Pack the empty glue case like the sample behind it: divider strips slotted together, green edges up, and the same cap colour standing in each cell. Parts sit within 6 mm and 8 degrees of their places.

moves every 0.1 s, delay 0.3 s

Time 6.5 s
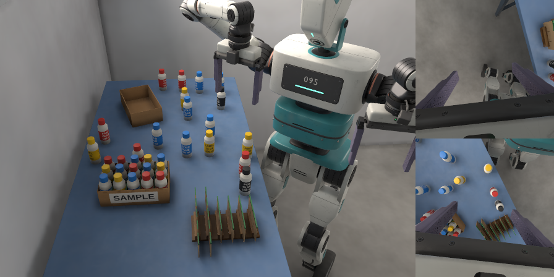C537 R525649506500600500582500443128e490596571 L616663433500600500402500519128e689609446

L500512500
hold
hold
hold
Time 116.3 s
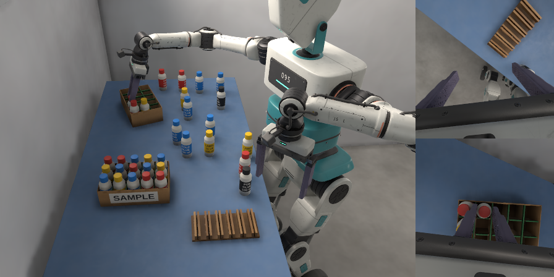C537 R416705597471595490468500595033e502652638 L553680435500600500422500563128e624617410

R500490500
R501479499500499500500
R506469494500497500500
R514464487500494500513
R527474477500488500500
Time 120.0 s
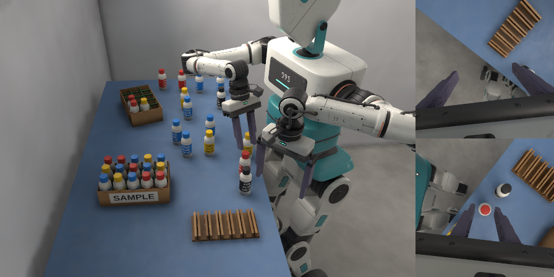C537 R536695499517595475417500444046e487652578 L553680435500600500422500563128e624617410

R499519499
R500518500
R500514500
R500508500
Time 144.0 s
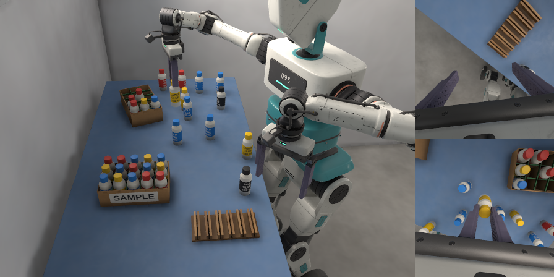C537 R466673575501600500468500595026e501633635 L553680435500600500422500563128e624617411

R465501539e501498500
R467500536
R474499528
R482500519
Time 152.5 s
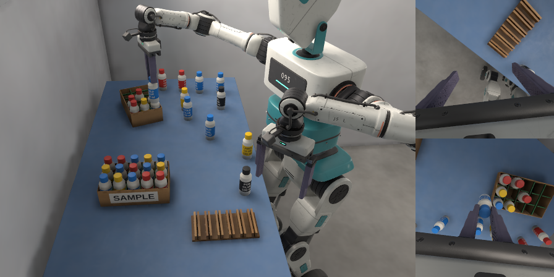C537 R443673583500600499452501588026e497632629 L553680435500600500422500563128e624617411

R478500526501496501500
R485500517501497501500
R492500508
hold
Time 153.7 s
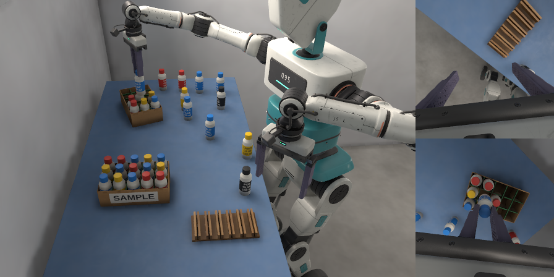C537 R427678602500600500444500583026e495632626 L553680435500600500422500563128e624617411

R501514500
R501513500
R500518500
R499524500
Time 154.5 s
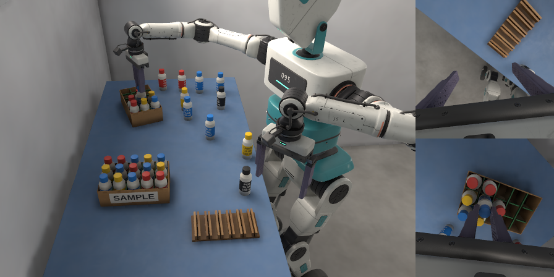C537 R427698602500600500444500583026e496640630 L553680435500600500422500563128e624617411

R501506500500500500507
hold
R500500500500500500500
hold
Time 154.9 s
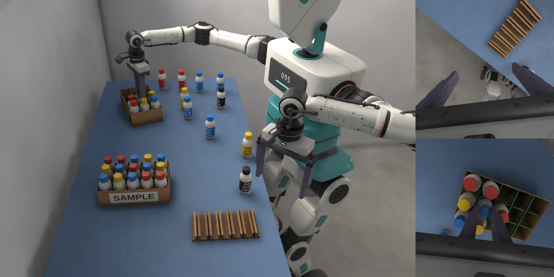C537 R428705602500600500444500583026e497643631 L553680435500600500422500563128e624617411

hold
hold
R500491499
R502480498e501490500
R510471494
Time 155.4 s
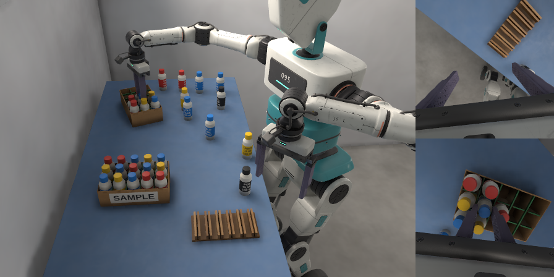C537 R428705602500600500444500583033e497643631 L553680435500600500422500563128e624617411

R521467489
R532475483
R541486478500500500513
R546494475
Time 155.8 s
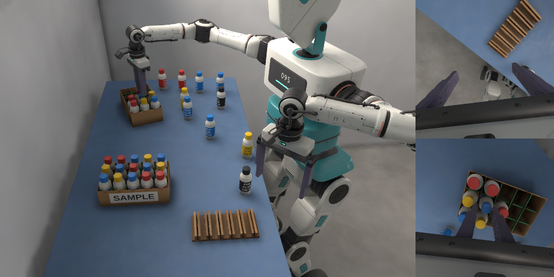C537 R429698601500600500444500583033e497640632 L553680435500600500422500563128e624617411

R547498474
R547500474
R547501474
R547501475
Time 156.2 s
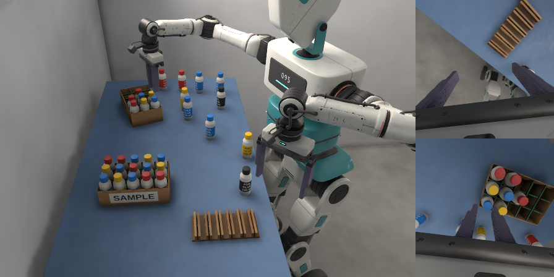C537 R446690592498600500444499583043e503639639 L553680435500600500422500563128e624617411

R547501474e502497502
R547501474e499495498
R547500474
R547500473
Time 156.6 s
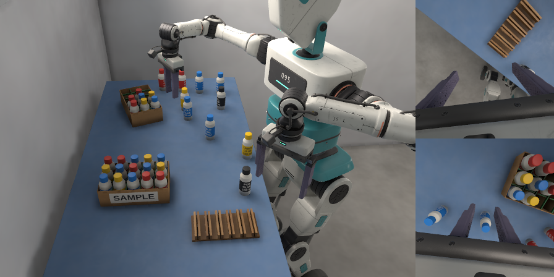C537 R467690580498600500444499583046e506640643 L553680435500600500422500563128e624617411

R547501473
R545503474
R540506477
R526511485
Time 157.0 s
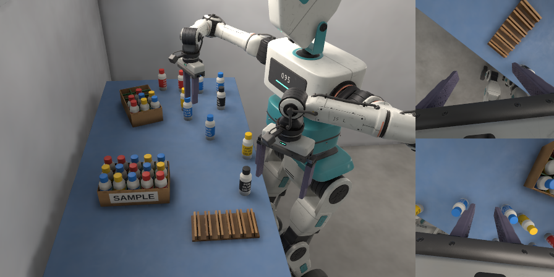C537 R487690569498600500444499583046e504638641 L553680435500600500422500563128e624617411

R511515494
R503511498
hold
hold
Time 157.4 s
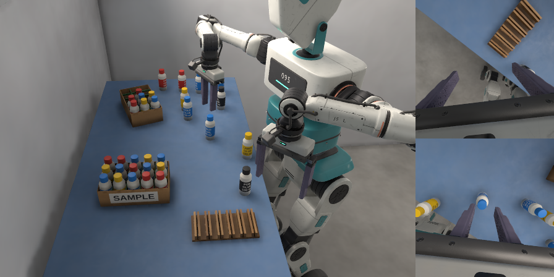C537 R503693560498600500444499583046e499636634 L553680435500600500422500563128e624617411

R500500500
R500501500
R500506500
R500512500
R500517499e500503501
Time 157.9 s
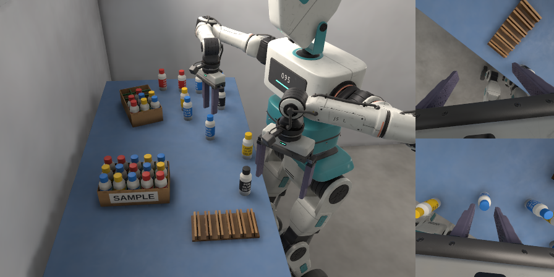C537 R504696560500600500444500583046e499638634 L553680435500600500422500563128e624617411

R500520500
R500518500
R500514500
R500507500
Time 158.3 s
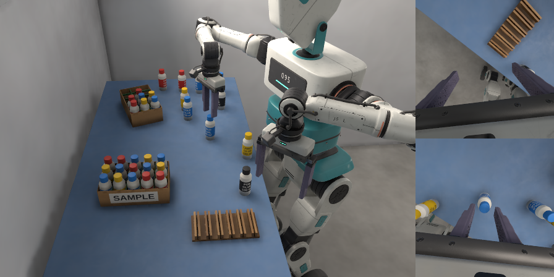C537 R504700560500600500444500583046e499639634 L553680435500600500422500563128e624617411

R500502500
hold
R500500500500500500460
R500500500500500500460
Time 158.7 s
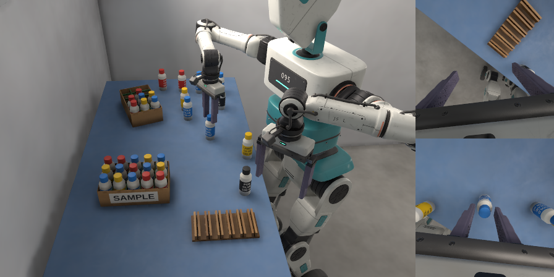C537 R504706560500600500444500583046e499641635 L553680435500600500422500563128e624617411

R500500500500500500460
hold
hold
R500500500500500500473
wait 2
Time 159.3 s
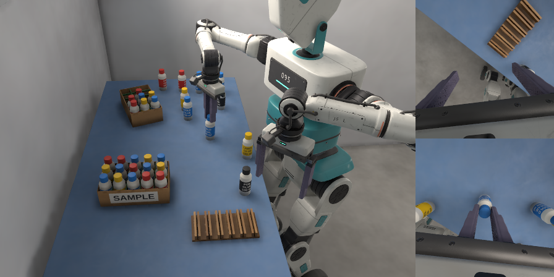C537 R504707560500600500444500583026e499641635 L553680435500600500422500563128e624617411

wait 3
R500491500
R499481501
R495469504
R491460507
R484458513
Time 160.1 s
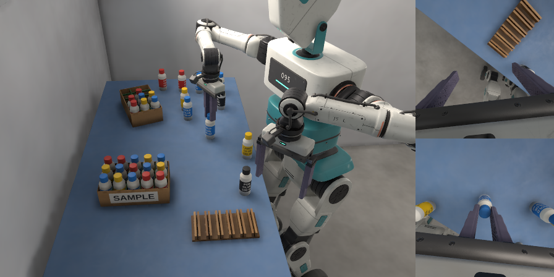C537 R504704560500600500444500583026e499641635 L553680435500600500422500563128e624617411

R477461519
R471467523
R468473527
R464480530e511498512
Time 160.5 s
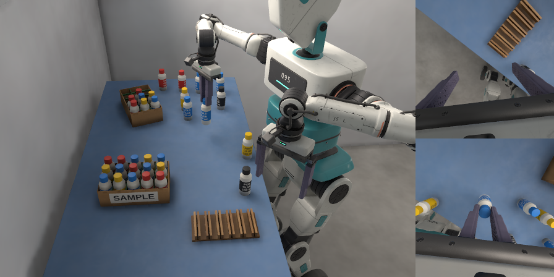C537 R498687564500600500444500583026e501636637 L553680435500600500422500563128e624617411

R462485531
R461489531
R460493532
R460497533
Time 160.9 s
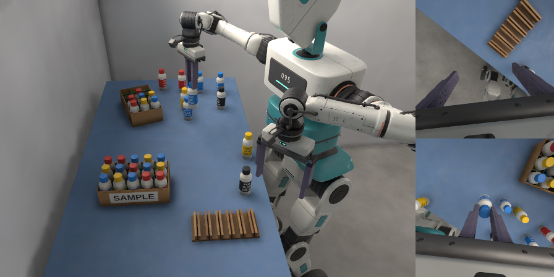C537 R484676576500600499444501583026e506635642 L553680435500600500422500563128e624617411

R460499533
R460500532
R459500532
R459501532
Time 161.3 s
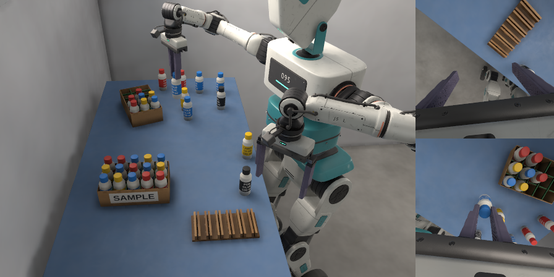C537 R466673591501600499444501583026e508636645 L553680435500600500422500563128e624617411

R460501532e494493492
R461500531e492492489
R464499528
R472501521
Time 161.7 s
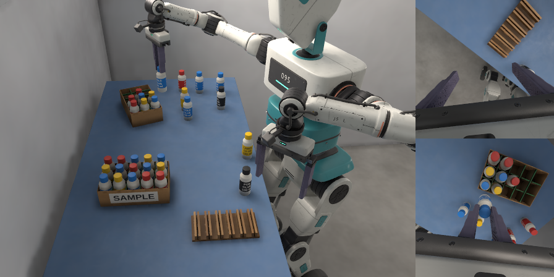C537 R449673605501600499444501583026e507637643 L553680435500600500422500563128e624617411

R480501515
R489500507
hold
hold
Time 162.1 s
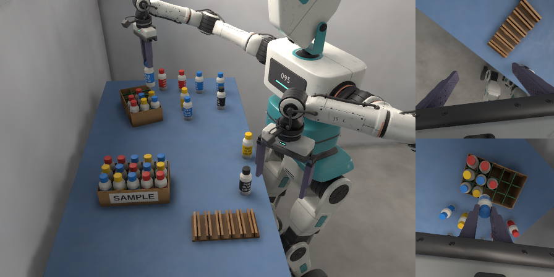C537 R435673616501600499444501583026e502634638 L553680435500600500422500563128e624617411

R500500500
R500501500
R500508500
R500516500
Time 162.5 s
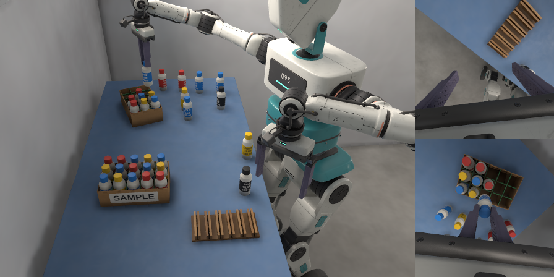C537 R434673617500600500444500583026e501633636 L553680435500600500422500563128e624617411

R500524500
R500528500
R500525500
R500519500
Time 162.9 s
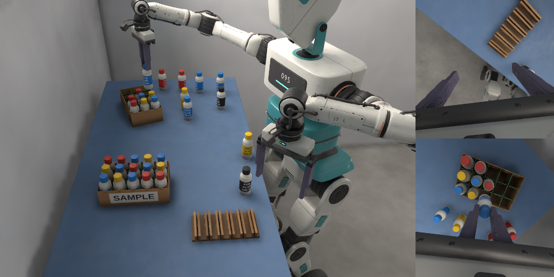C537 R434678617500600500444500583026e502635637 L553680435500600500422500563128e624617411

R500514500
R500513500
R500518500
R501524500
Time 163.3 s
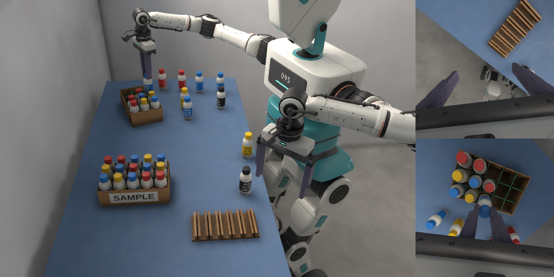C537 R434689617500600500444500583026e503639640 L553680435500600500422500563128e624617411

R500526500
R500525500
R500520500
R500513500500500500510
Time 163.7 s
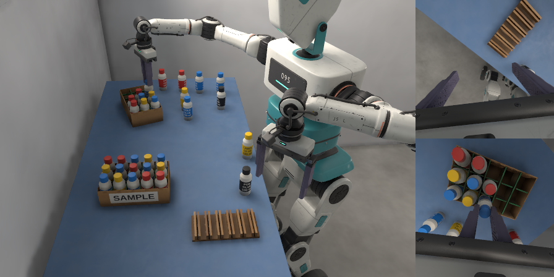C537 R434698617500600500444500583026e504641641 L553680435500600500422500563128e624617411

R500506500500500500507
hold
hold
R500500500
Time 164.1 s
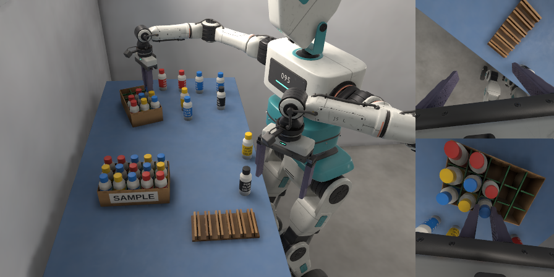C537 R434706617500600500444500583026e505644642 L553680435500600500422500563128e624617411

hold
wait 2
R500492500
R500483500
R500480500
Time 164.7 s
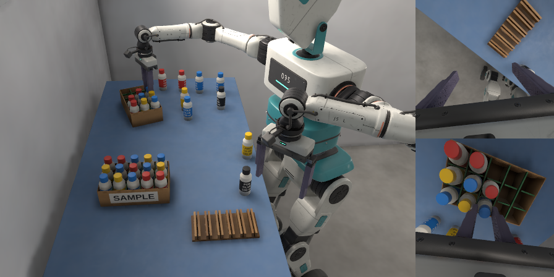C537 R434706617500600500444500583033e505644642 L553680435500600500422500563128e624617411

R500482500
R500489500
hold
hold
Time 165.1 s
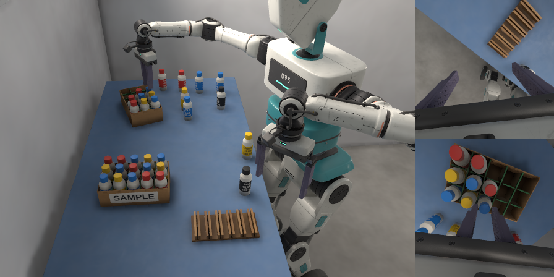C537 R434699617500600500444500583033e504642641 L553680435500600500422500563128e624617411

hold
B500500496
B500500484
B500500468
R501500502 L499500501 B500500453
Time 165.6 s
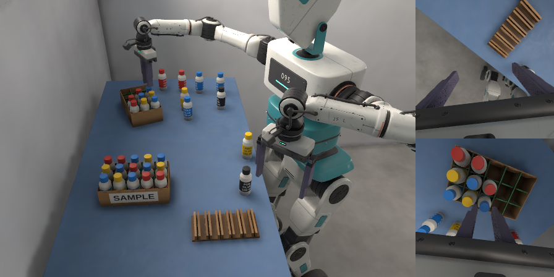C537 R434697617500600500444500583033e504642641 L553680435500600500422500563128e624617411

R501500502 B500500442
B500500435
R500500500 B501500434
B501500439
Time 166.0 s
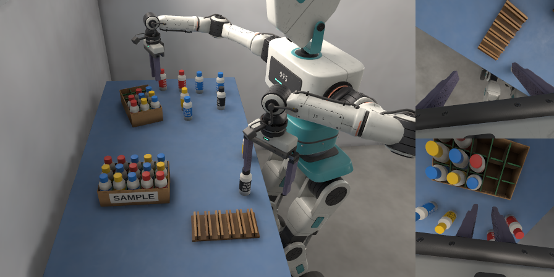C537 R443697636500600500454500589033e513642649 L541680441500600500430500571128e612617409

B500500449
L500500500 B500500462
R500500499 B500500477
R499500499 L500500499
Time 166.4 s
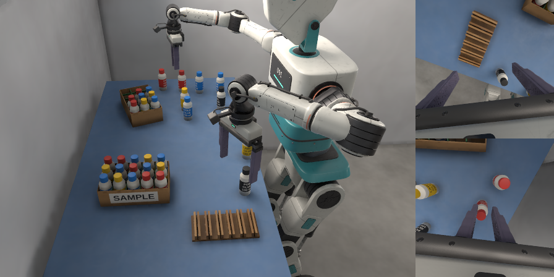C537 R464697665500600500472500596033e536642665 L522680455500600500445500583128e585617410

R498500498
L501500499
R500500500
hold
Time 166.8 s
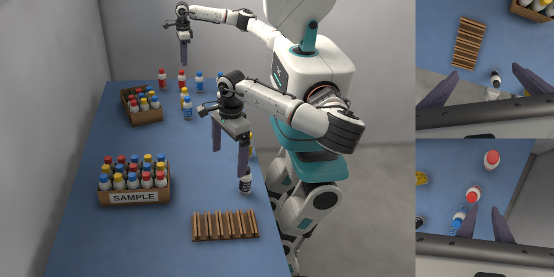C537 R471697672500600500477500597033e546642669 L517680460500600500450500586128e575617411

hold
hold
R499498497499499502500
R498497495498498506500
R497496491497497510500
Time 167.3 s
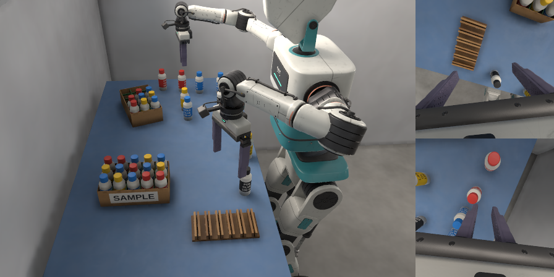C537 R471697672500600500477500597033e545642669 L518680459500600500450500586128e575617411

R496497488497496512500
R495497486496496513500
R495498487496496513513
R496498490497496510500
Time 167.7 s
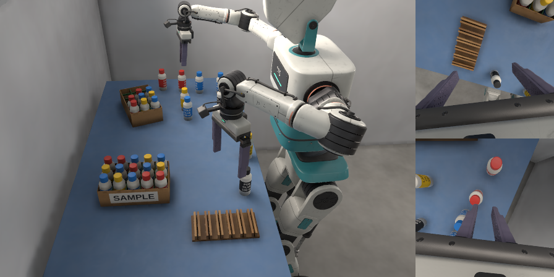C537 R470696669491600498474500597033e550642671 L518680459500600500450500586128e575617411

R497499492497497507500
R498499496
hold
R500500500
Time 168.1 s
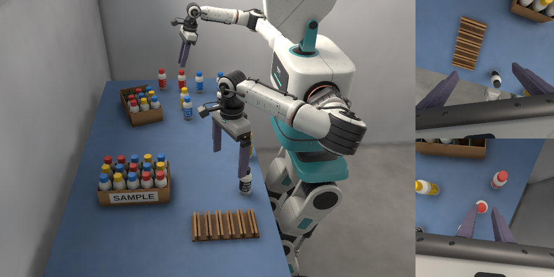C537 R468695664474596492468499595038e559644675 L518680459500600500450500586128e575617411

hold
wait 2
R500506499
R501512498500500501500
R501517499
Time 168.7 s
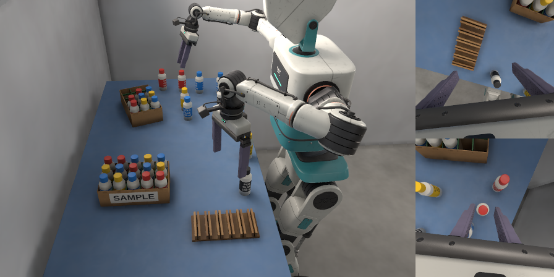C537 R468695663471595490467500595046e561644676 L518680459500600500450500586128e575617411

R500519500
R500518500
R500515500
hold
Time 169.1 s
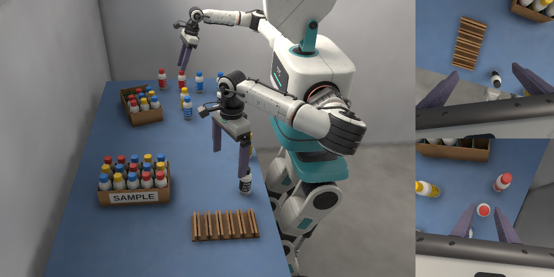C537 R468699662470595490467500595046e562645676 L518680459500600500450500586128e575617411

R500502500
hold
R500500500500500500460
R500500500500500500460
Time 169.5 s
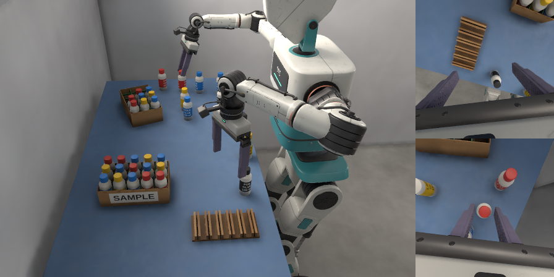C537 R468706662471595490467500595046e563646676 L518680459500600500450500586128e575617411

R500500500500500500460
hold
hold
R500500500500500500473
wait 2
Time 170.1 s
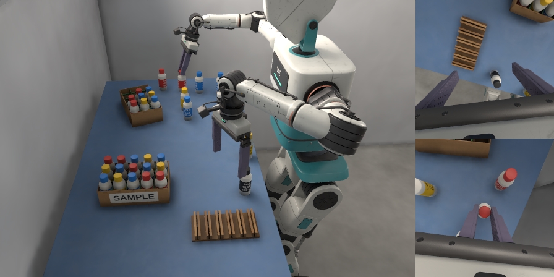C537 R468706662470595490467500595026e563646676 L518680459500600500450500586128e575617411

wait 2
R500492500
R499482499
R496470496500501500500
R492463493
R485459487500503500500
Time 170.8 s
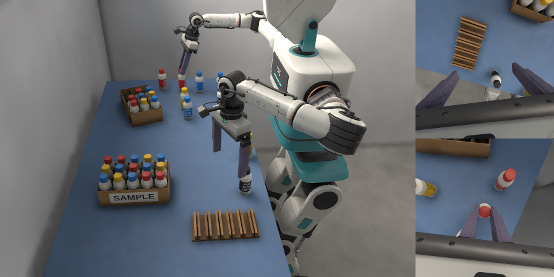C537 R468703662470595490467500595026e563646676 L518680459500600500450500586128e575617411

R480461482500504500500
R475467477500505500500e469487486
R470473473500506500500
R467478471501506501500
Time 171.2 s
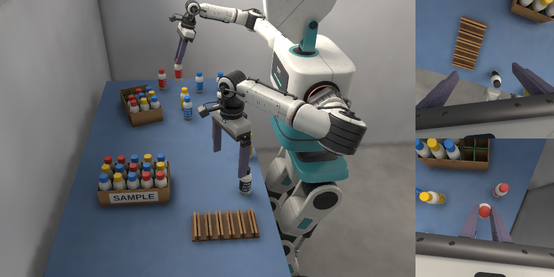C537 R463687658470595491471500596026e557643674 L518680459500600500450500586128e575617411

R466483469500506501500
R465488469500507501500
R464491469500507501500
R466494470500506501500
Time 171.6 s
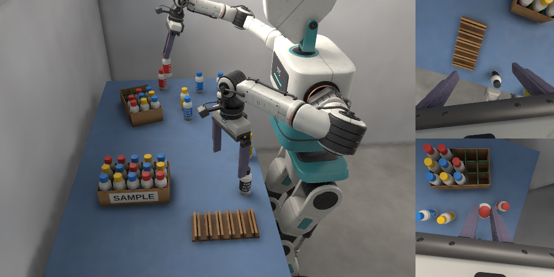C537 R450676646470595494479500598026e541638666 L518680459500600500450500586128e575617411

R469496472500506501500
R476498479501505501500
R484499486501503501500
R492499493
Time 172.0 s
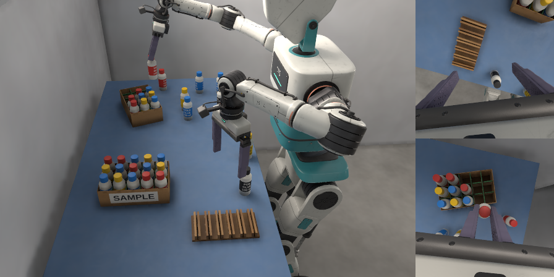C537 R435673632469595496489501599026e526634653 L518680459500600500450500586128e575617411

hold
R500500500
hold
R500501500
